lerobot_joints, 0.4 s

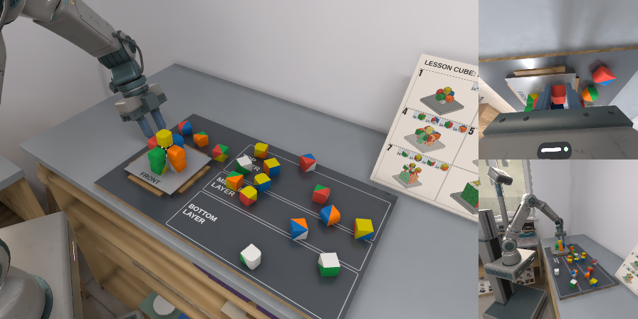R joints -43 27 10 106 -32 60 -51, 416 304 836, 22 -34 -91, 84 54 0, 29. Torso joints 376. Camera 325 -405 1351, 31 70 -65, 92 -40 1
{"j1.pos": -42.8, "j2.pos": 27.0, "j3.pos": 10.5, "j4.pos": 105.8, "j5.pos": -31.7, "j6.pos": 60.2, "j7.pos": -51.2, "grip.pos": 26, "t1.pos": 376.2}

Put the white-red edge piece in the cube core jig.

{"j1.pos": -43.0, "j2.pos": 25.2, "j3.pos": 10.3, "j4.pos": 111.3, "j5.pos": -32.5, "j6.pos": 56.9, "j7.pos": -48.9, "grip.pos": 0, "t1.pos": 376.3}
